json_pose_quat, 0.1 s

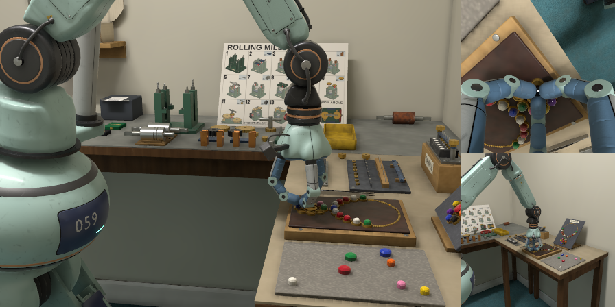R 435 112 31, 0 0 -100, -59 81 0, 6, tips 0 -11 133, 9 5 133, -9 5 133. Camera 682 -789 367, -38 89 -25, 92 39 -1
{"arm": {"position": [0.435, 0.112, 0.031], "rotation": [0.000, 0.308, -0.951, 0.000], "gripper": 0.006, "thumb": [0.000, -0.011, 0.133], "index": [0.009, 0.005, 0.133], "middle": [-0.009, 0.005, 0.133]}}

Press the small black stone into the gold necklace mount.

{"arm": {"rotation": [0.000, 0.307, -0.952, 0.000], "gripper": 0.000, "thumb": [0.000, 0.003, 0.121], "index": [-0.009, -0.005, 0.118], "middle": [0.009, -0.005, 0.117]}}
